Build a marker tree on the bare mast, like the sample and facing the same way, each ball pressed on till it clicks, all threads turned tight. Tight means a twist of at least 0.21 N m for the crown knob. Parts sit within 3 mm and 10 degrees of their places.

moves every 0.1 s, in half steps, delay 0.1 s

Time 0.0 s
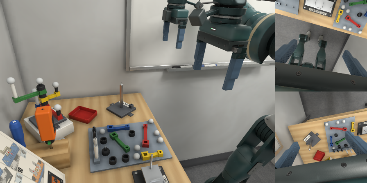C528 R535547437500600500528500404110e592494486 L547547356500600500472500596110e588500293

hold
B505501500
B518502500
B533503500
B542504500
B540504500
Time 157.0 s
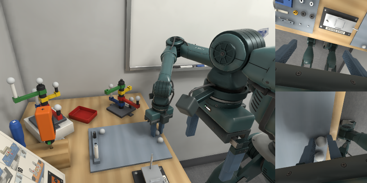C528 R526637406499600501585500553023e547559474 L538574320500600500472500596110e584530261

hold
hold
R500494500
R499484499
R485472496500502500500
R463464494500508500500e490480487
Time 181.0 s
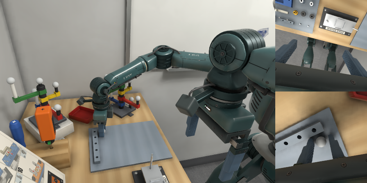C528 R468637405499600501496499600029e529563445 L538574320500600500472500596110e584530261

hold
hold
hold
R500494500
R500484500
R500466500
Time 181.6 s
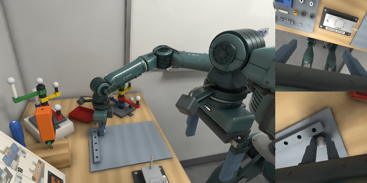C528 R468637405499600501497499600022e530563445 L538574320500600500472500596110e584530261

R500446503
R504424513500504500500
R510406524500510500500
R515400538501514499500
R520402553501516499500
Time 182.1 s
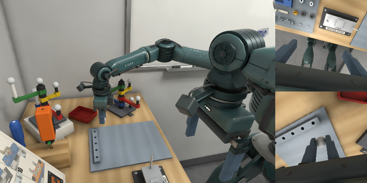C528 R469620408499600501500499600022e532556449 L538574320500600500472500596110e584530261

R524410565500516497500e530462549
R527418574500518497500e536468551
R528428581501518499500e540476553
R533438588501516499500
R533452591500512500500
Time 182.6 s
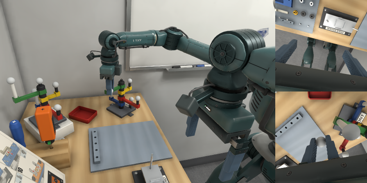C528 R477594428500600502518498598022e543546466 L538574320500600500472500596110e584530261

R533466591500508500500
R530482582
R526500570
R518512553
R509514533
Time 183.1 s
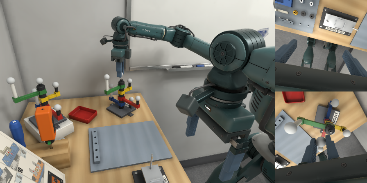C528 R485589450500600502523498597022e554549478 L538574320500600500472500596110e584530261

R505512514
R503506506
R500502503
hold
R500500500
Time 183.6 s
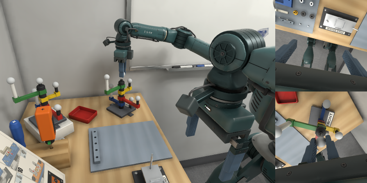C528 R486591454500600502523498597022e555550479 L538574320500600500472500596110e584530261

hold
hold
R496504501
R493506501499500499500
R494508500
R497508500
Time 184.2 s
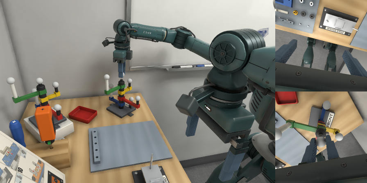C528 R485592454501600501523499597022e554550478 L538574320500600500472500596110e584530261

R499510501
R499512501
R500512500
R500512500
R500514500
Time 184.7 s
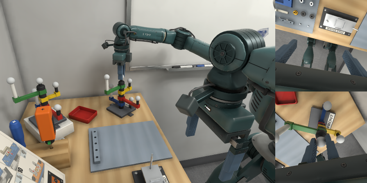C528 R485595454501600501523499597022e554551479 L538574320500600500472500596110e584530261

R500518500
R500520500
R500524500
R500524500
R500522500
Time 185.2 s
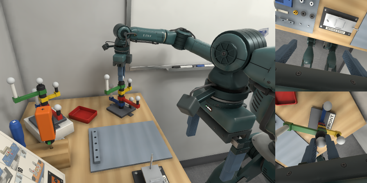C528 R485596454500600501522499597022e554551479 L538574320500600500472500596110e584530261

hold
hold
R500512500
R500504500
R500500500
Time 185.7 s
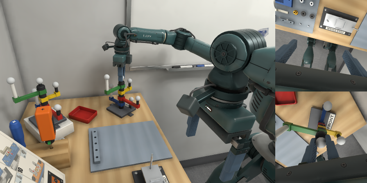C528 R485597454500600501522499597022e554552479 L538574320500600500472500596110e584530261

R500494500
hold
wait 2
R500494500500500500518
hold
hold
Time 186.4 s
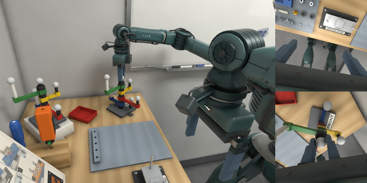C528 R485596454501600501522499597029e554551479 L538574320500600500472500596110e584530261

hold
hold
hold
R500496500
R500486500
R503470497
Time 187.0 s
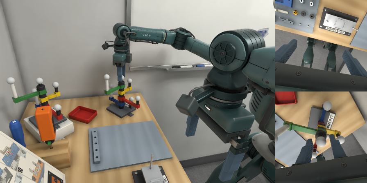C528 R485594454501600501522499597040e554551479 L538574320500600500472500596110e584530261

R504454493e501480496
R509440486
R515428475
R519434468
R519452465
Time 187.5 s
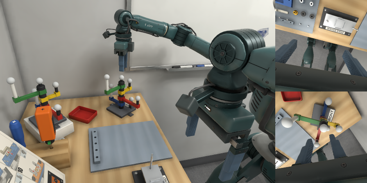C528 R488578449501600501523499597040e553545477 L538574320500600500472500596110e584530261

R519476468
R515494475
R509504486
R503504494
hold
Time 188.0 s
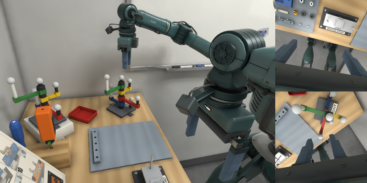C528 R491576443501600501523499597040e553544476 L538574320500600500472500596110e584530261

hold
R500502500
hold
hold
hold
hold
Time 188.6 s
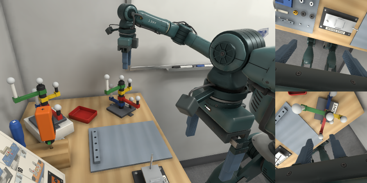C528 R491576443501600501523499597040e553544476 L538574320500600500472500596110e584530261

hold
hold
hold
hold
hold
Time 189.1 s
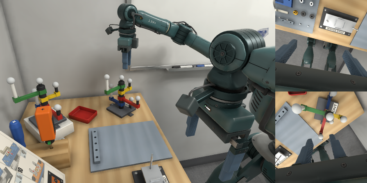C528 R491576443501600501523499597040e553544476 L538574320500600500472500596110e584530261

done
